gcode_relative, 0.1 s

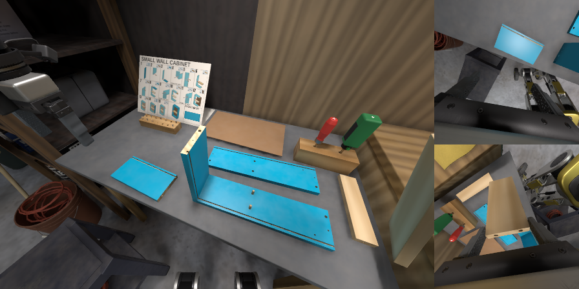R 241 -300 329, 7 15 -99, -79 61 4, 88. L 359 330 261, 1 0 -100, -25 -97 0, 110. Base. Head 0 44. Camera 122 0 462, 72 0 -70, 0 -100 0

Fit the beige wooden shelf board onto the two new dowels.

T1 G91 G1 X-1.2 Y1.8 Z-4.8 A0.9 B-0.8 C5.7 S77.6
